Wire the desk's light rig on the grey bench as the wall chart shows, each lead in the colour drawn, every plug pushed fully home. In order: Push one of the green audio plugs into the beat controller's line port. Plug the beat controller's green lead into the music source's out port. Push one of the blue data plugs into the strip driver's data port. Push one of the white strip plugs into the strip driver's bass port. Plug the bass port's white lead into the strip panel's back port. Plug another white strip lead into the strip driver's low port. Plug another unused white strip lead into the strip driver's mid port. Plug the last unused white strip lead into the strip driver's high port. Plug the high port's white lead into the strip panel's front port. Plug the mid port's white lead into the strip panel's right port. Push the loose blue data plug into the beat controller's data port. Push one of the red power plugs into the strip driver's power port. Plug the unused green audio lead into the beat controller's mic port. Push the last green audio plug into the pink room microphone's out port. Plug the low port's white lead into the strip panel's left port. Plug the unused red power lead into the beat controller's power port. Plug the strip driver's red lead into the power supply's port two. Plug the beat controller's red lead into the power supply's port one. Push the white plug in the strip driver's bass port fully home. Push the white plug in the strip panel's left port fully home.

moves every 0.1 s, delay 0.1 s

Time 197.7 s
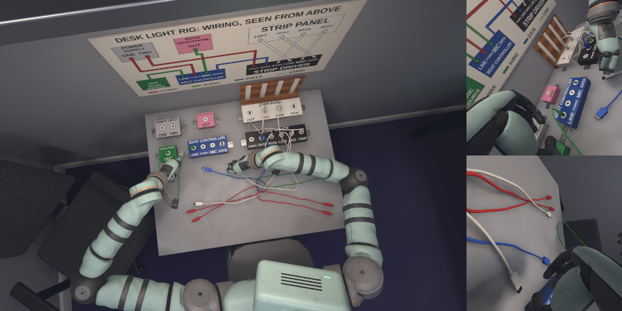C581 R501776287474587542415500447013t515521591i514558592m505536563e601744265 L451743274500600500466500406011t514477591i514443591m505464562e402706190

R501499499
hold
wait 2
R501503498503500503500
R502508497507499505500
R502510496508499505500
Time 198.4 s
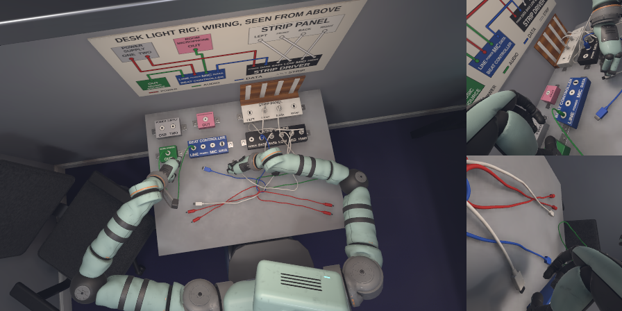C581 R501777286471584545415500447013t515521591i514558592m505536563e602746264 L451744274500600500466500406011t514477591i514443591m505464562e402706190

R502510496508499506500
R502514496509499506500
R502517496509499506500
R501513497506499504500
R501507498
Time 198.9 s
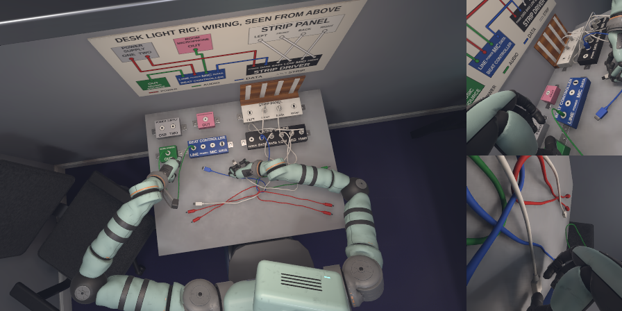C581 R501785285462573557417500445013t515521591i514558592m505536563e606757258 L451744274500600500466500406011t514477591i514443591m505464562e402706190

hold
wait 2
Rt500505500i500495500
hold
Ri501495500
Rt501502500i501495500
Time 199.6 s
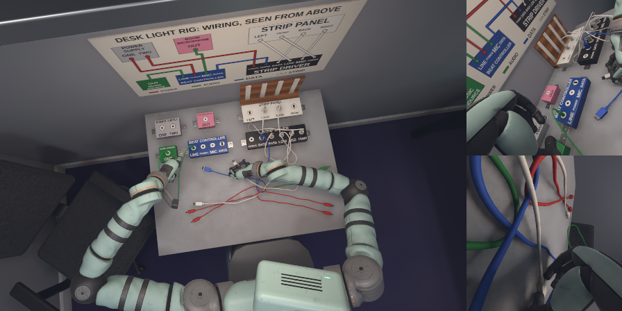C581 R501786285461572558417500445009t514524590i514555592m505536563e607758256 L451744274500600500466500406011t514477591i514443591m505464562e402706190

Ri501495500
Rt501501500i501495500
R501500500t500502500i500495500
Rt500500499i500498499
Rt501504498i501495497m500500498
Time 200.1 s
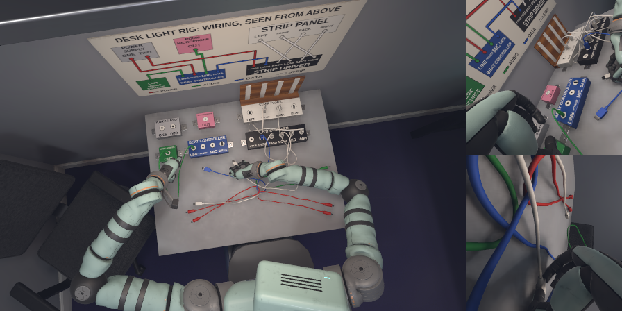C581 R501786285461572558417500445004t515526591i515550592m505536563e606758256 L451743274500600500466500406011t514477591i514443591m505464562e402706190

Rt501507496i502492495m500500497
Rt501509496i502491495
Rt501509496i502490495m500500497
Rm500500497
hold
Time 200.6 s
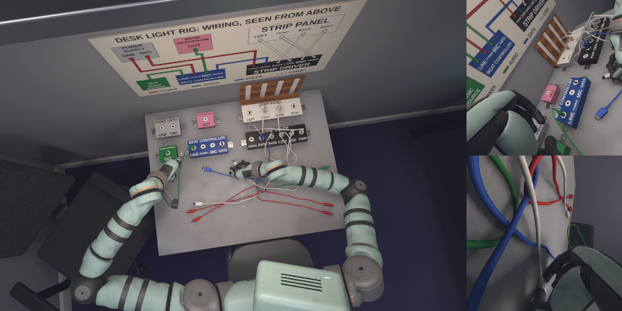C581 R501786285461572558417500445003t515527590i516550591m505536560e606758257 L451744274500600500466500406011t514477591i514443591m505464562e402706190

Rm500500497
R502497499t501512494i501487493
R502491500t501513494m500500497
R505479501t502512494i501488493
R510466501500501499500t501508497i500492496m500500498
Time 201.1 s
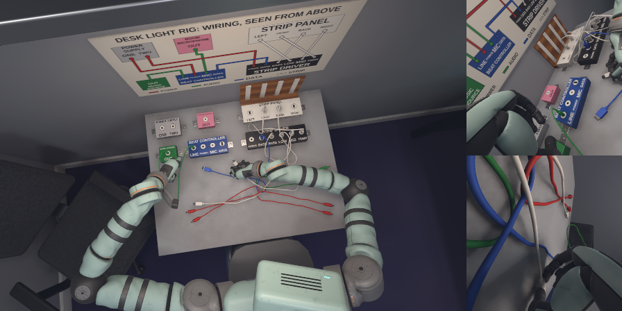C581 R501785285462572558417500445003t515527590i517549592m505536555e607758257 L451744274500600500466500406011t514477591i514443591m505464562e402706190

R515459501499504499500t501506498i500493497m500501498
R519459503498508499500t501508497i501492496
R522461504497512499500t501510496i502490495m500501499
R525464505497514498500t501511495i502489494
R527466508497515498500t502512494i503488493 L504498500500498500500
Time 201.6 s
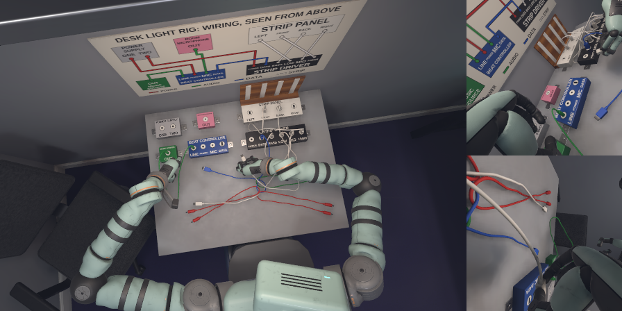C581 R510765287470574560411500455004t515527590i515549592m505537553e613745261 L451743274500600500466500406011t514477591i514443591m505464562e402706190

R528469512496516499500t502514493i503487492 L510498503500494500500
R528472516495516499500t502515492i503486491 L522498508500490500500
R529475520496516499500t501513493i503488492e512481500 L536498513500487500500
R530477523496515499500t501508496i502492495 L545497517500486500500
R531480525497513499500t500506497i501493496 L548497519500486501500
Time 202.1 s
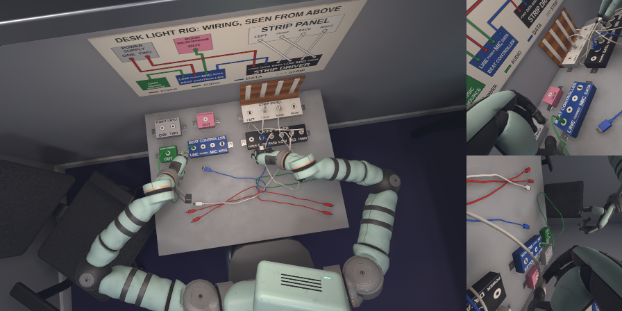C581 R525749295490579560401500483004t515527590i515549592m505538552e622732262 L460743278501600500480500402011t514477591i514443591m505464562e405709201

R529483524498511500500 L548497519501487501500
R525487521498508500500 L548498518501488500500
R517488515499505500500 L547499517501489500500
R508486506 L546500518501489500500
R502476502499502500500 L546501518500489499500
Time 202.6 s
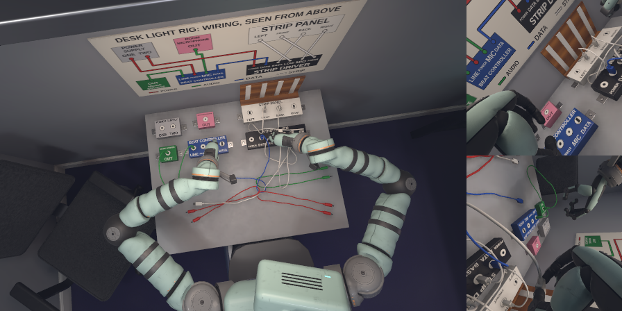C581 R540741307501582557400500501004t515527590i515549592m505538552e628725261 L486743289499600500504500400011t514477591i514443591m505464562e422710229

R501460502495505500500 L547502518500489499500
R501451504492508500500 L546502518501489500500
R503450507490510500500 L545503517501489500500
R504454511489511502500 L545506517501489499500
R505462513489512503500t501507497 L545508517501489499500
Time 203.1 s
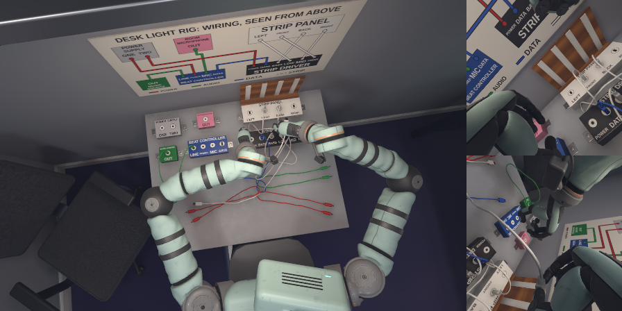C581 R541721310507588547401501513004t515527590i515549592m505538552e624710263 L511745299499600499525500403011t514477591i514443591m505464562e449706247

R506471515488512503500t501509496i502491495 L544511517500488499500
R507479517488512503500t501510495i502490494 L543516517500487499500
R508485518489513503500t501512494i502489493 L534519513501489499500
R508490518490513504500t501513493i502488492 L520519507501493499500
R507495518490512505500t501515493i503486491 L508514503501497499500
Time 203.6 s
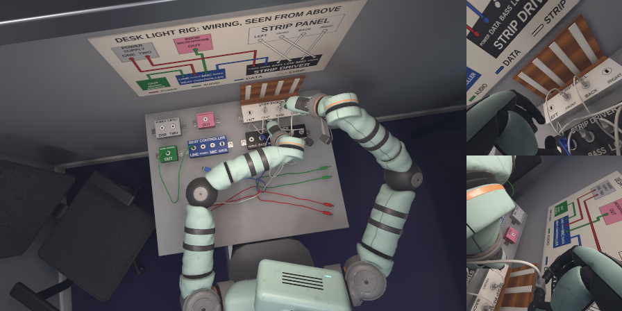C581 R546708319509597523406501535004t515527590i515549592m505538552e616698264 L535752309499600499545500411011t514477591i514443591m505464562e479708252

R507499518490512506500 L501506500
R508503518490513506500t502515493
R510506518490513506500
R510509518490512507500t503511495i502489493
R509512518491512508500t503512494i502488492
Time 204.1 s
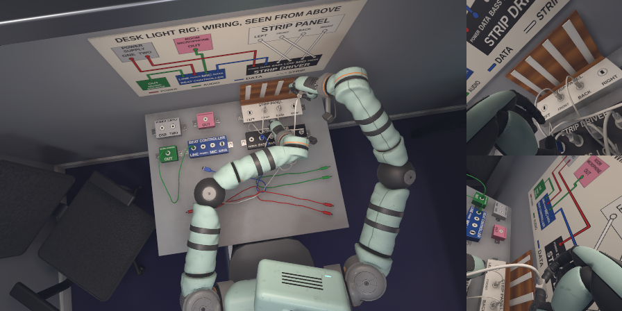C581 R550709329501600501417500556004t514527590i516549592m505538552e610697266 L537756310499600500548500412011t514477591i514443591m505464562e483710252

R509515517492513508500t502511495i501489493
R509517516492513508500t501512494i499488492
R509520515492512508500t501508497i499491495
R508522514492512509500t501507498i498492496
R507524513493513510500t502507497
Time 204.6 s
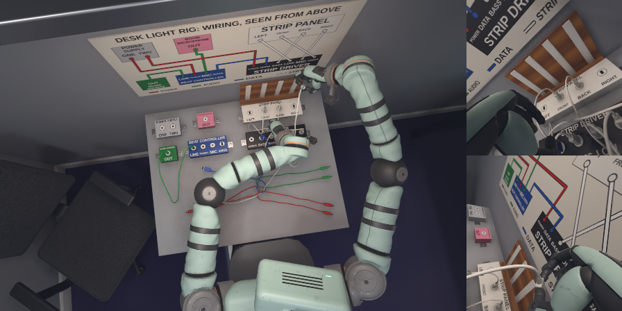C581 R555718339484598485433500574003t514527590i518549592m505538552e608702267 L537756310500600500548500412011t514477591i514443591m505464562e482710252

R507526512493513510500i501492496
R507529510494512510500
R506532507494512510500
R505534505495513511500
R504536503495513512500
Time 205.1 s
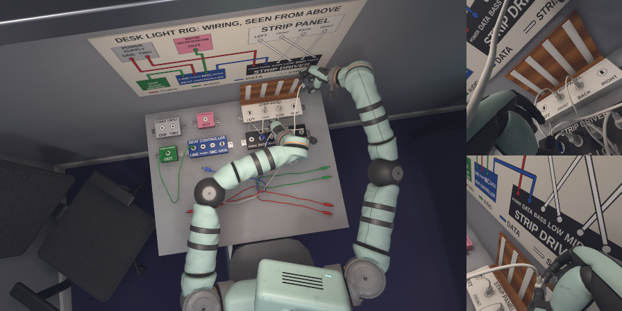C581 R559734346461590478452501588004t516527591i515549592m505538552e612713268 L537756310500600500548500412011t514477591i514443591m505464562e482710252

R503538501495512512500
R502540499496512511500
R501541497497513512500
R500541495498513512500e514530489
R500536494498510510500e509524491
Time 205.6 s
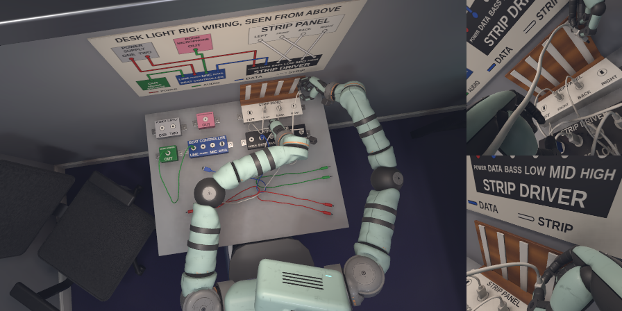C581 R560756347438576484475500597004t516527591i516549592m505538552e621730263 L537756310500600500548500412011t514477591i514443591m505464562e482710252

R499527495499506506500t500507497i501493496
R498516497
R499505498500500501500
hold
hold
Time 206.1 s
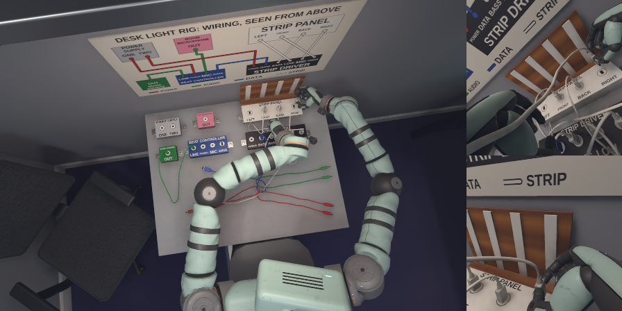C581 R559769346429569489485500599004t515527591i515549592m505538552e624738260 L537756310500600500548500412011t514477591i514443591m505464562e482710252

hold
hold
R498497498 L498499498
hold
L498498498
R499498498
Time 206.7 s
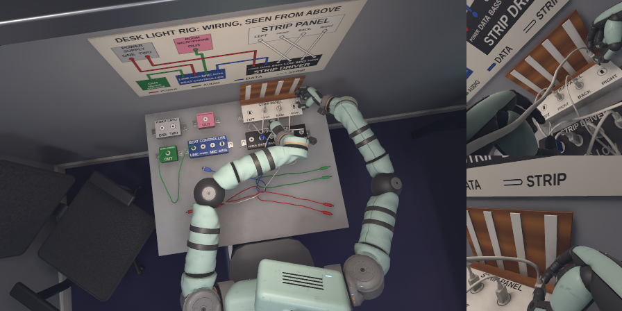C581 R559769346429569489484500599004t515527591i515549592m505538552e624738260 L537757310500600500548500412011t514477591i514443591m505464562e482710252

hold
L499498499
R499500497501501501500
R498503495502501504500
R498504494502501506500
R499506494502502506500
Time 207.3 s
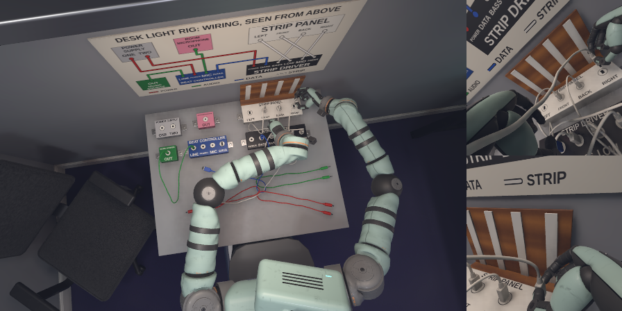C581 R559770345427567490485498599004t515527591i515549592m505538552e625740259 L537756310500600500548500412011t514477591i514443591m505464562e482710252

R499505495502501505500
R499504497
R499504498
R499503499
R499502498
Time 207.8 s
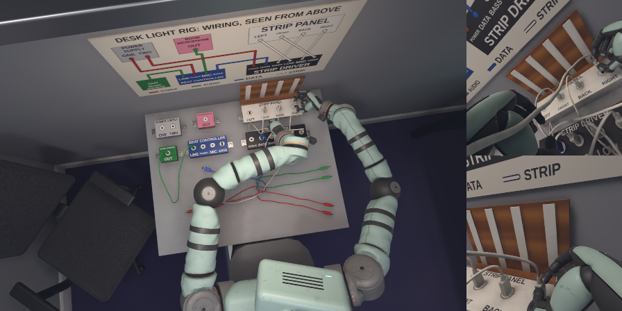C581 R559774344422562493487495599004t515527591i515549592m505538552e626745257 L537756310500600500548500412011t514477591i514443591m505464562e482710252

R499501498t500508496i502492495
Rt500510496i502491495
Rt500511495i502489494
Rt500513494i502488493
Rt500514493i502487492
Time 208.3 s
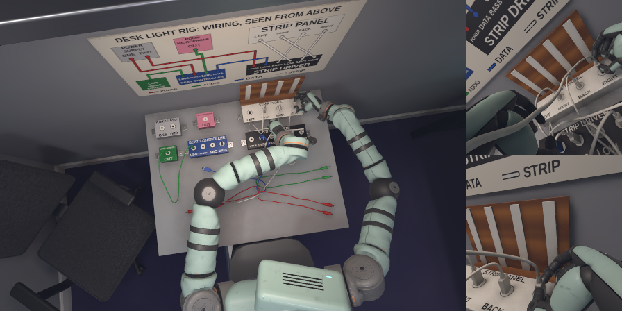C581 R559774344422562493487495599004t515527591i516549592m505538552e626745256 L537756310500600500548500412011t514477591i514443591m505464562e482710252

Rt501515492i503486491
hold
R499499498501500495500t501518490i503483488
R499499498502500488500i504483488
R499498498502500483500t501519490
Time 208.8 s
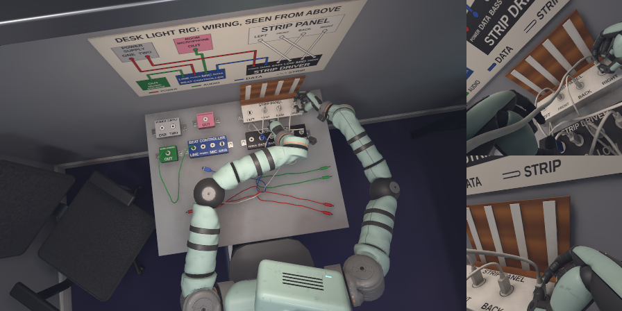C581 R559775344424564493487495599004t515527591i516549592m505538552e626744257 L537756310500600500548500412011t514477591i514443591m505464562e482710252

R499498498502500481500t500515492i502486491
R499498499502500481500t500513494i502488493
R499498499503500482500t500509496i502491495
R499498498502500486500
R499498499501501493500t501511495i500490494
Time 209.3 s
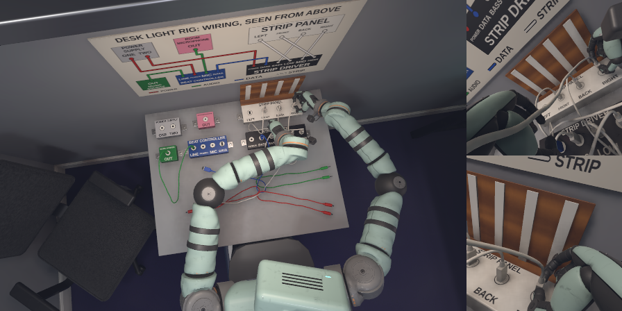C581 R559775344449586497485495599004t515527591i518549592m505538552e626733260 L537756310500600500548500412011t514477591i514443591m505464562e482710252

Rt501510495
Rt501511495
Rt501513494i499488493
Rt501515492i499487491
Rt501516491i500485490
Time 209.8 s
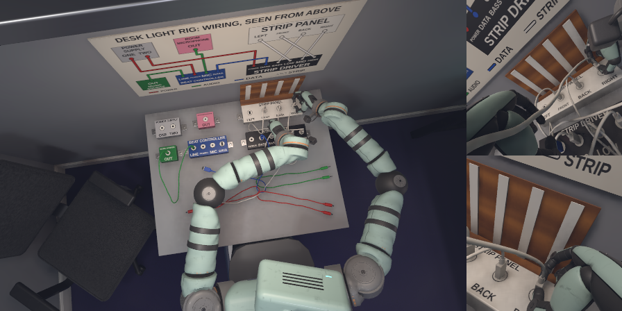C581 R559775344455589498486495599004t515527591i518548592m505538552e625732261 L537756310500600500548500412011t514477591i514443591m505464562e482710252

Rt502518490i504484489
Rt502519489i504483488
hold
Rt502520488
R500500498t504527481i506477480
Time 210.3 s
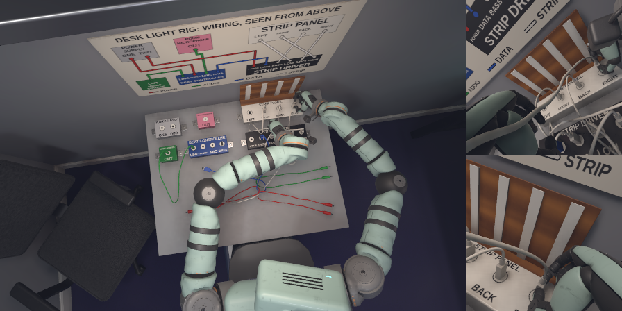C581 R559775344455589498486495599004t515527591i515549592m505538552e625732261 L537756310500600500548500412011t514477591i514443591m505464562e482710252

R499502498499500500500t504528480i506476479
R499503498i506475479
R499504498499499501500t504528479
R499505499
R499505499499500501500i506475478
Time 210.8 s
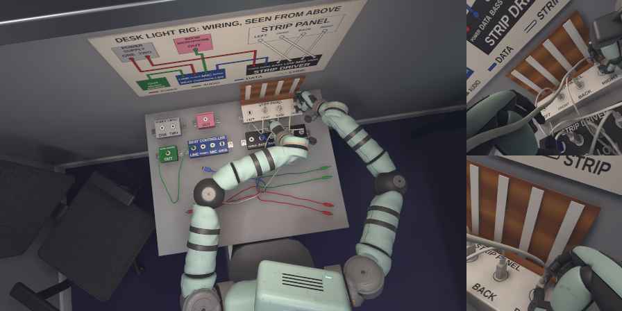C581 R559775344454589497485496599003t515527591i516549592m505538552e625732261 L537756310500600500548500412011t514477591i514443591m505464562e482710252

R499506498
hold
R498507499
R498508499
R498508498
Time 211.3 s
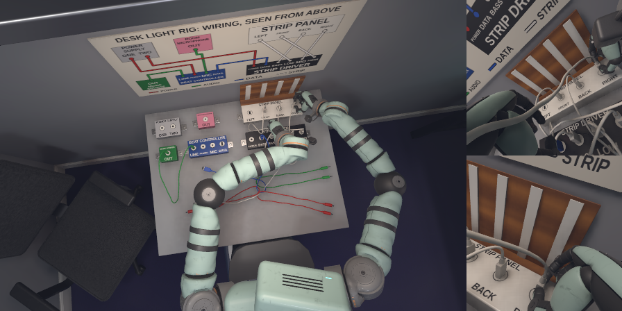C581 R559776344453588496485496599003t516527591i516549592m505538552e624733261 L537756309500600500548500412011t514477591i514443591m505464562e482710252

R498509498
R498509499
hold
R498507498
R498508498
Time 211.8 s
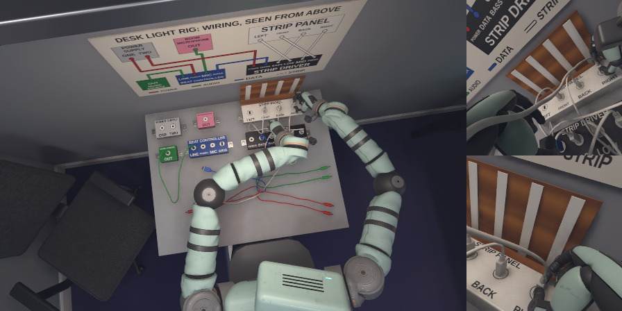C581 R559777344453588496485496599003t516527591i516549592m505538552e624734261 L537756310500600500548500412011t514477591i514443591m505464562e482710252

R498509498
R498510499499500499500
hold
hold
R498504498t503525482i505476481 L496500499499503502500t500502500i500499500
R499499498t501513493i502487493 L491500497498507504500i500498500
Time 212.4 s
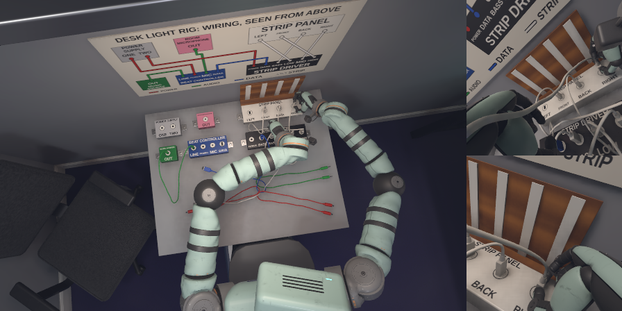C581 R559777344453588496485497599003t516527590i516549592m505538552e624734261 L537756309499600500547500412012t514477591i514443591m505464562e482710252

R499498498t500499500i500499500 L480499492497510506500t500502500
R499496498i500501500 L471499486497512507500
R503488498498500500500t499498500i499502500 L464500482497513508500
R508477497497500500500t500498500i500503500 L459502480497514509500e458505495
R515468492498500499500t500496500i500504500 L457503479497513509500e456507492
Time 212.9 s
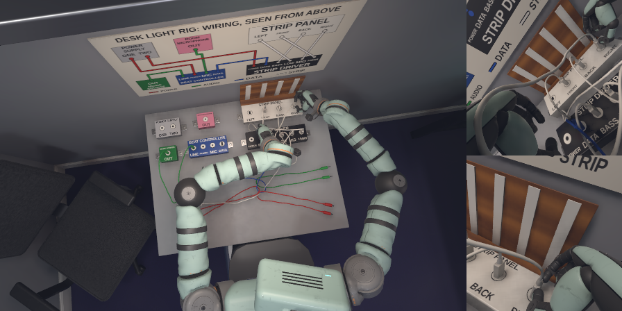C581 R561774344453588494485499599006t516525591i515551592m505538552e625732261 L522758304486599497527501404014t514479591i514442591m505464562e468710252

R521463487499500498500t499497500i499506500m500499504 L457504479497513509500
R524461482500500496500m500500505 L457505479498513509500
R525463478501499494500m500501506e523473487 L457506480498512509500
R525467475500499493500m500500505 L456508480498512509500
R526469473500500492500m500500504 L457510479499512509500
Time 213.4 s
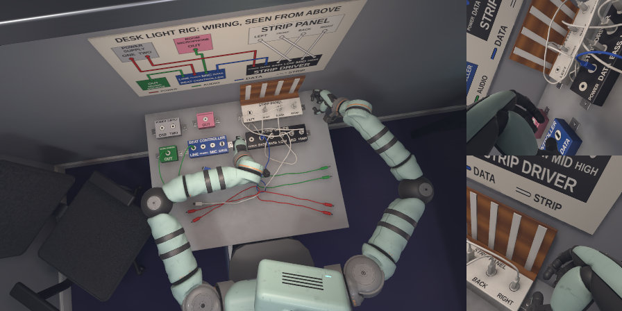C581 R573755336460591494485500599013t515522591i515557592m505538558e637720255 L499761293469595500502500400014t514479591i514441591m505464562e444712245

R526472471501500491500m500499503 L458512479500512509500
R526473469501499491500t500501500i500499500 L459514480500512509500
R527476468500499491500 L461519481501512509500
R527479466500500490500m500500501 L465523483501512508500
R527482465501500489500 L476523488501509506500
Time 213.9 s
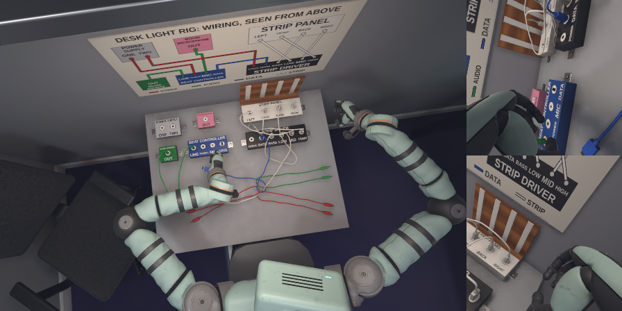C581 R589741320476597496486500599011t515523591i515556592m505537562e650707242 L476769283455589510478500402015t514479591i514441591m505464562e423717231

R528486464501499488500 L488519494500504503500
R528495464501499487500 L496510497500501501500
R526503466501500487500
R517510475500500491500 L500500499
R508514487499500495500
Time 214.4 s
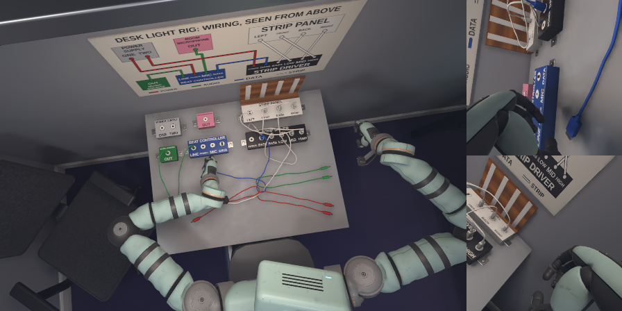C581 R604739301498600500485500599011t515523591i515556592m505537562e659698225 L471776281452587514472500404015t514480591i514441591m505464562e417721225

R502510495
hold
L500498499
R500498498
hold
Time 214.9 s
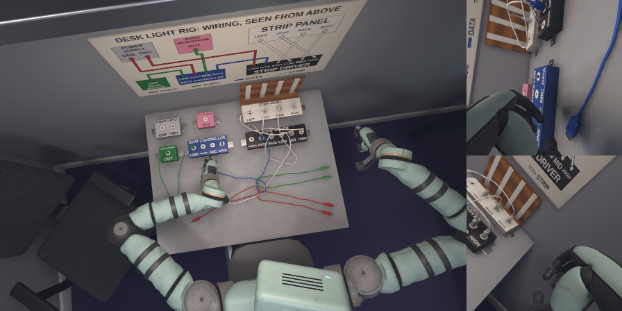C581 R605743300500600499485501599011t515523591i515556592m505537562e660697222 L471776281452587514473500404015t514480591i514441591m505464562e418721225

hold
hold
R500499500
hold
hold
hold
